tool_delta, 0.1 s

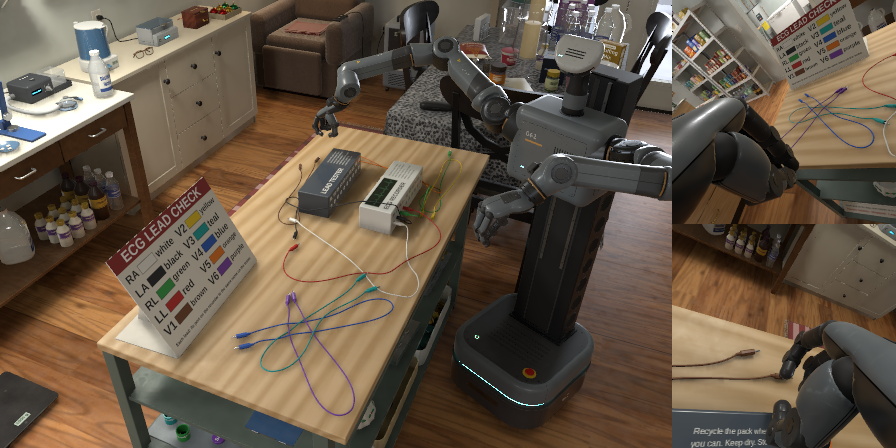R -36 983 1973, 4 98 -18, -69 16 71, 11, tips 17 27 108, 26 66 109, 6 44 75, -13 40 67. L 349 833 1153, -19 98 -3, 97 20 16, 0, tips 15 -42 122, 24 -52 125, 6 -52 125, -13 -52 121. Base. Camera 1129, 0 57 82, 100 0 0

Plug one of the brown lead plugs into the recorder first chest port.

R502499500500500500501t500500500i500500499m500500499r500500500 L499500500500500500500t501499500i500501500m500501499r500500500 B500500471
